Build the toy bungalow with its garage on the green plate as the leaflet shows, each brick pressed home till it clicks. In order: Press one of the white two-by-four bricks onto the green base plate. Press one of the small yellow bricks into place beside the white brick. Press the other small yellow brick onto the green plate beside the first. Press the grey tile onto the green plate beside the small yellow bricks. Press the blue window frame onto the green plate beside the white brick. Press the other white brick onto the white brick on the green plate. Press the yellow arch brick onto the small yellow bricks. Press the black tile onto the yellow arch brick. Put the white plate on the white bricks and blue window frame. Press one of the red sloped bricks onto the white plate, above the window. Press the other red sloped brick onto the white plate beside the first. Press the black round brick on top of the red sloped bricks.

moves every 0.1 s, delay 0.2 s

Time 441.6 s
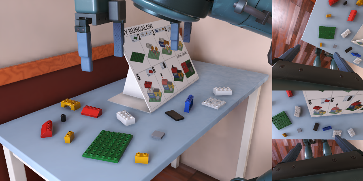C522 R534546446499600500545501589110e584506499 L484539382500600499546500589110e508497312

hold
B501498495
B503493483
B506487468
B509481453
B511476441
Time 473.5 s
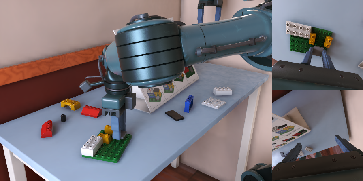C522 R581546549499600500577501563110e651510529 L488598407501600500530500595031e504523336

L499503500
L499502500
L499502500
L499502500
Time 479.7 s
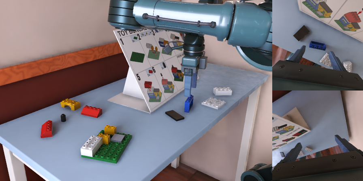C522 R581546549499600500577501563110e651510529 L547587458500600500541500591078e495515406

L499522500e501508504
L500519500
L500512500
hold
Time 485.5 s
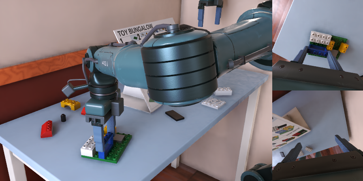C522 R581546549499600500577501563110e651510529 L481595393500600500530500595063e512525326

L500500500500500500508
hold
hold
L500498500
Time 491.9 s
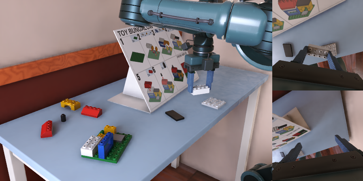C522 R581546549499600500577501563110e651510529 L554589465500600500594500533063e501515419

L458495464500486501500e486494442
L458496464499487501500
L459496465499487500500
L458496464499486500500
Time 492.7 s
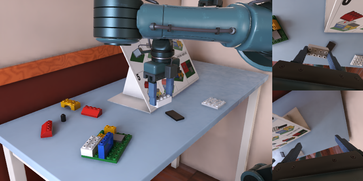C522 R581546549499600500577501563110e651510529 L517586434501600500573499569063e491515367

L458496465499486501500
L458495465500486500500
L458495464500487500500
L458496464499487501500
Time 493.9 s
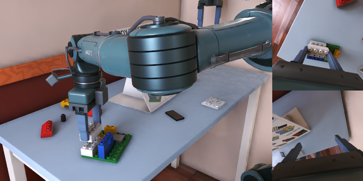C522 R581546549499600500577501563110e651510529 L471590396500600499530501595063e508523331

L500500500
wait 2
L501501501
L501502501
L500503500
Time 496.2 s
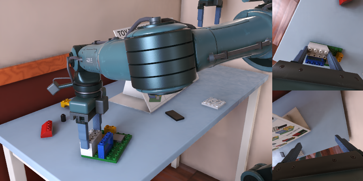C522 R581546549499600500577501563110e651510529 L471595396500600500530500595063e507523332

hold
L500499500
L500491500
L500481501
L498469504
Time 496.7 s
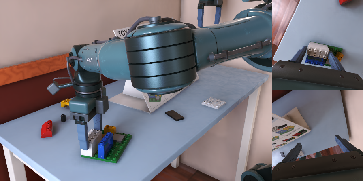C522 R581546549499600500577501563110e651510529 L471594396500600500530500595071e507523332

L496463509500500500475
L491471521501502501500
L486484533501504502500
L481498543501505503500
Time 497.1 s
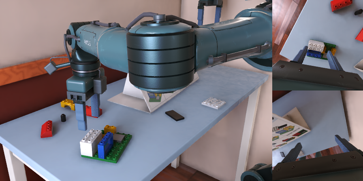C522 R581546549499600500577501563110e651510529 L470581399499600500531500595060e507522332

L479507548502505504500
L478511550502505505500e480494543
L478512550502505505500e482494544
L477511550502505505500e485496546
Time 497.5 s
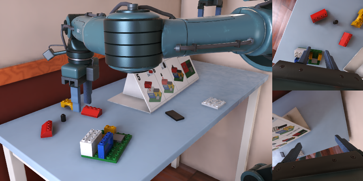C522 R581546549499600500577501563110e651510529 L462581418495600503538499593046e498520346

L478512550502505505500
L477512550502505505500
L477511550502505505500
L479511548502505505500
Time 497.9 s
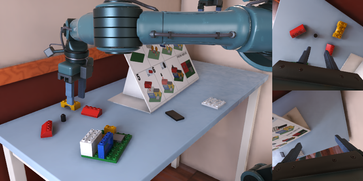C522 R581546549499600500577501563110e651510529 L453586440489599506544500590046e491519367

L481510543502505504500
L485507533502504503500
L489505522502502503500e503503524
L494503510501501502500
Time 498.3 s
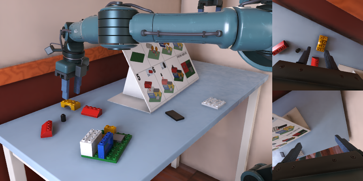C522 R581546549499600500577501563110e651510529 L445590460484598509551500586046e491522388

hold
L499500500
hold
hold
L500505500
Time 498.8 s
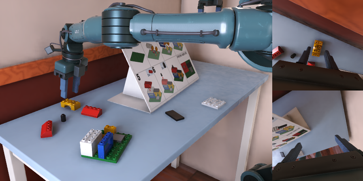C522 R581546549499600500577501563110e650510529 L443591464483598511552500585046e492523395

L500511500
L500518501
L500521500
L499518500
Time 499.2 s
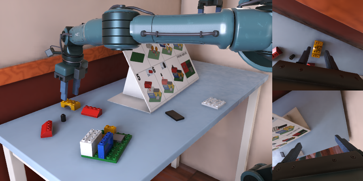C522 R581546549499600500577501563110e650510529 L443594464483598511552500585046e492524395

L499512500500500500460
L500506500500500500460
L501503500500500500460
L500501500500500500464
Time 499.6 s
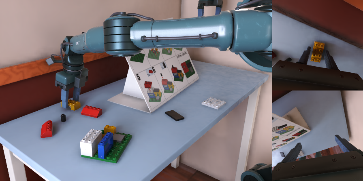C522 R581546549499600500577501563110e650510529 L442601464483598511552500585040e492528397

hold
L500500500
L500499500
L501492499500502500500
L503484496500506500500
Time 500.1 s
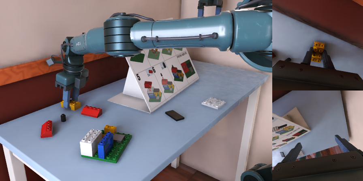C522 R581546549499600500577501563110e650510529 L443601464483598511552500585031e492529397

L509476488500514500500
L516474478500521500500e495482458
L524479468500526500500e496485448
L529488462500528499500e501493445
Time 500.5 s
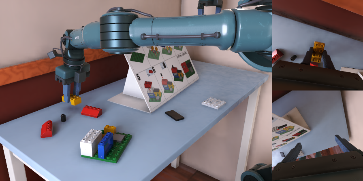C522 R581546549499600500577501563110e650510529 L445594460484598513564500577031e491525391

L531495459500529499500e506498444
L531497459500529499500e509500447
L531499459500528499500e511501452
L531499458500528499500e515501453
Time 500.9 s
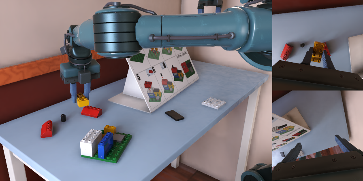C522 R581546549499600500577501563110e651510529 L457589444490598519590500544031e491521368

L531499458500529499500
L531501458499529500500
L529504460499527500500
L526506465500524499500
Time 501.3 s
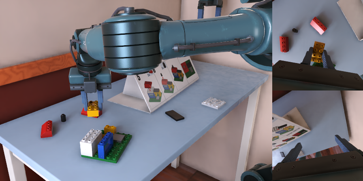C522 R581546549499600500577501563110e651510529 L470588426500598521600500503031e497522347

L518508475500517499500
L510510486499510500500
L504507494499505500500
hold
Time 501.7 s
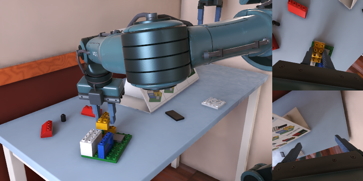C522 R581546549499600500577501563110e651510529 L480591412506598520596500472031e505522334

hold
hold
L500501499501500500500
L499503497
L499504497
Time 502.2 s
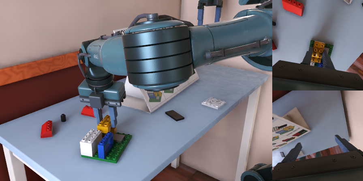C522 R581546549499600500577501563110e651510529 L480592411507598520595500469031e506522333

L500503499
L500503500
L500504500
L500505500
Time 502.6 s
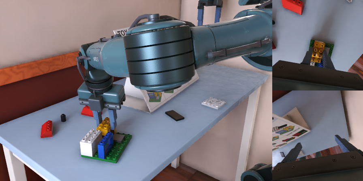C522 R581546549499600500577501563110e651510529 L480593411507598520595500469031e507522332

L500506501
L500509501
L500511501
L500510500
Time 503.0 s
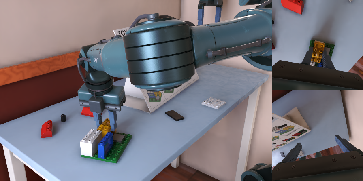C522 R581546549499600500577501563110e651510529 L480595411507598520595500469031e506522333

hold
hold
L500505500
L500501500
L500500500
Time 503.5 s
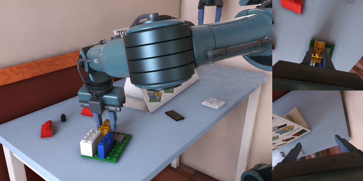C522 R581546549499600500577501563110e651510529 L480595411507598521595500469031e506522333

L500500500500500500510
L501500500500500500508
hold
L500500500
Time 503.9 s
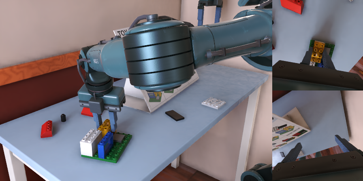C522 R581546549499600500577501563110e651510529 L480595411507598521595500469037e506523333

L499499500
L500491500
L501482501
L506478504500498500500
L513480509499495500507
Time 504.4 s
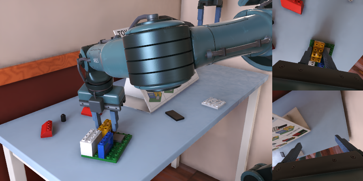C522 R581546549499600500577501563110e651510529 L480593411507598521595500469039e507522332

L524490517497490499500
L533502524496485499500
L539509527495482499500
L543510528494481499500
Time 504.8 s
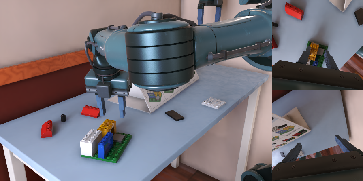C522 R581546549499600500577501563110e651510529 L486586415505598519597499477046e506522333

Re499500500 L544510529494480499500e478499538
L544510529495480499500e478498545
L543509529495480499500
L544510528495480499500
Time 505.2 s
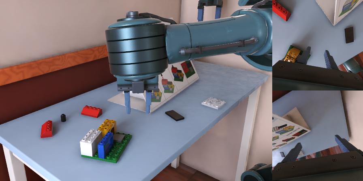C522 R581546549499600500577501563110e651510529 L504590426502599512600498505046e498522346

L541510528495481499500
L538509525495482499500
L529507519496486499500
L519504513498491499500e499502527
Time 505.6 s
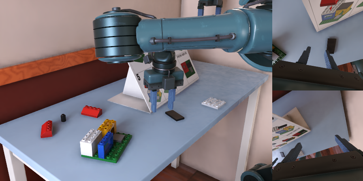C522 R581546549499600500577501563110e650510529 L523594438500600504594499533046e491524370

L509502506e500498513
L503500502500498500500
L500500500
hold
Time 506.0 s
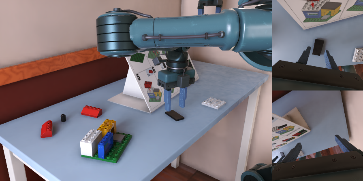C522 R581546549499600500577501563110e651510529 L532596444500600500589500546046e490525384

L499501500
L500507500
L500513500
L500515500
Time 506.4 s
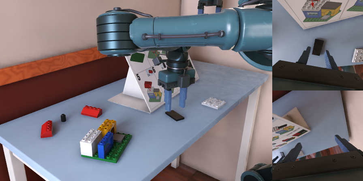C522 R581546549499600500577501563110e651510529 L532596444500600500588500547046e490525384

L500514500
L500508499
L500503500
hold
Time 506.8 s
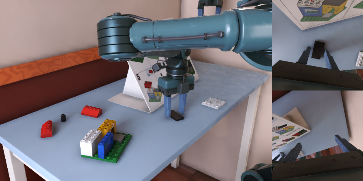C522 R581546549499600500577501563110e651510529 L532602444500600500588500547046e490528385

L500500500500500500460
L500500500500500500460
L500500500500500500460
L500500500500500500466
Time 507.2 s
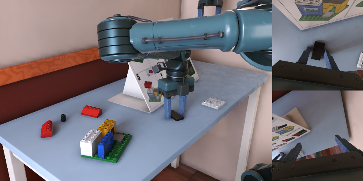C522 R581546549499600500577501563110e651510529 L532603444500600500588500547043e491528385

hold
hold
L500499500
L498492499500502500500
L494485496500504500500
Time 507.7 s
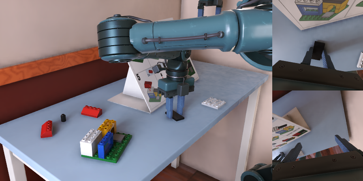C522 R581546549499600500577501563110e651510529 L532603444500600500588500547031e490528385

L485480490500508500500
L476479483500512500500
L467482478500515500500
L462486475500517500500
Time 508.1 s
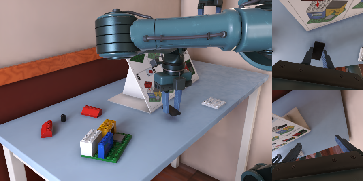C522 R581546549499600500577501563110e651510529 L527596441500600500592500539031e490525380

L460490473500518500500
L460492472500518500500
L459492472499517500500
L459492473499517501500
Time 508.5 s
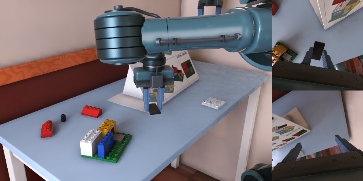C522 R581546549499600500577501563110e651510529 L511590431501600501599499515031e493522360

L460493473500518501500
L460494473500518500500
L462497474500517500500
L467500477500515501500
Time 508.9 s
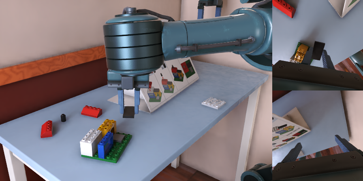C522 R581546549499600500577501563110e651510529 L493587419501600500599499489031e498522346

L477504484499510501500
L486508491499506501500
L494506497
L499502499500501500500
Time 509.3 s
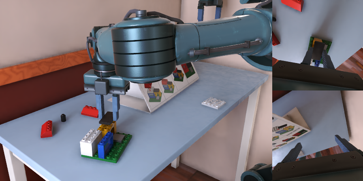C522 R581546549499600500577501563110e651510529 L481588411501600500596499471031e502522339

L500500500
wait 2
L500501501
L500502501
L500503500
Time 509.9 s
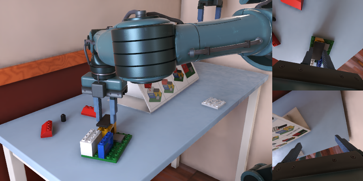C522 R581546549499600500577501563110e651510529 L480589410500600500595500469031e502522339

L500503500
L500503500
L500504500
L500505500
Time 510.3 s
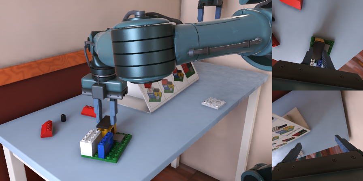C522 R581546549499600500577501563110e651510529 L480590410500600500595500469031e502522340

L500507500
L500511500
L500515499
L500515499
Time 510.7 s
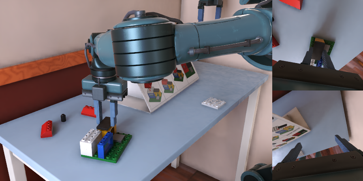C522 R581546549499600500577501563110e651510529 L480591410500600500595500469031e501522340

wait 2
L500507500
L500502500500500500500
L500500500
L500500500500500500510
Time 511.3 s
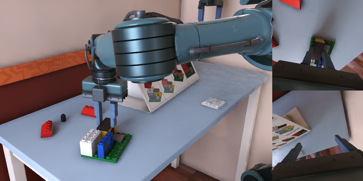C522 R581546549499600500577501563110e651510529 L480592410500600500595500469031e501522340

L500500500500500500508
hold
hold
L501499500
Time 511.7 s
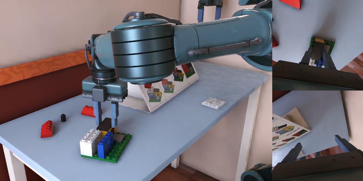C522 R581546549499600500577501563110e651510529 L480592410500600500595500469039e501523340

L502491502500501500500
L505483504500502500539
L517480511500503500500
L530482519500505500500
